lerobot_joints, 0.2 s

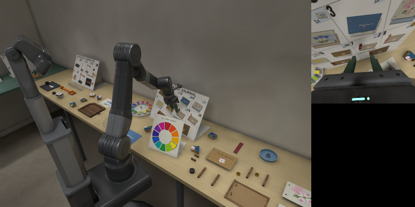R joints -27 36 94 -14 36 42, 569 152 164, 28 -2 -96, -8 -100 0, 43. Torso joints 460. Base. Camera -181 -726 928, 48 70 -53, 80 -60 -7
{"j1.pos": -26.9, "j2.pos": 36.1, "j3.pos": 94.0, "j4.pos": -14.0, "j5.pos": 36.4, "j6.pos": 41.8, "grip.pos": 39, "t1.pos": 460.1, "forward.pos": 0.0, "left.pos": 0.0, "turn_left.pos": 0.0}

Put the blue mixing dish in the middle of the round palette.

{"j1.pos": -20.7, "j2.pos": 35.7, "j3.pos": 94.4, "j4.pos": -13.0, "j5.pos": 36.2, "j6.pos": 37.0, "grip.pos": 39, "t1.pos": 460.1, "forward.pos": -0.1, "left.pos": 0.1, "turn_left.pos": 0.0}
